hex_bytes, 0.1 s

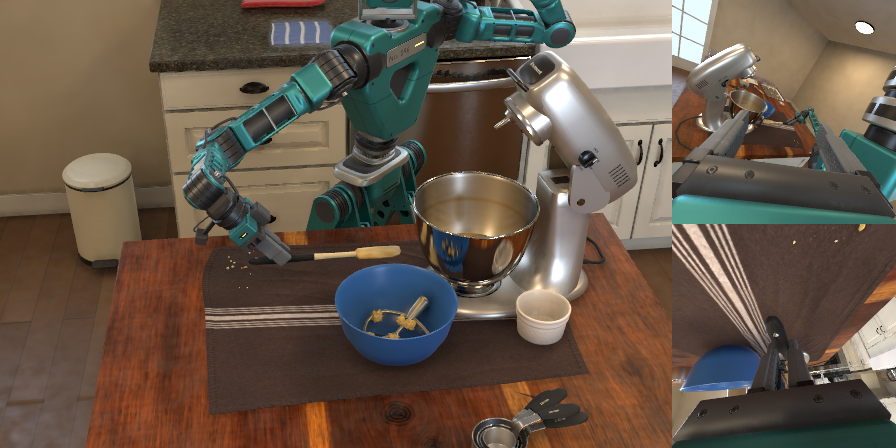R -117 1017 1451, 65 76 8, -13 0 99, 15. L 331 655 2012, -35 7 -93, -90 -31 32, 94. Camera 2027, -1 55 84, 100 1 0

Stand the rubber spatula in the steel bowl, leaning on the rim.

7D481A7C5800800800EBC800800800800800800000
